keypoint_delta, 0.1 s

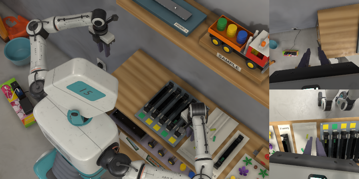R 219 1661 718, 0 100 0, -59 0 81, 16. L -185 1602 1151, 0 100 0, 74 -1 -68, 35. Base. Camera 1734, -2 86 50, 100 2 0

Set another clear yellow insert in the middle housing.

R518512470498500499502500502 L500500500
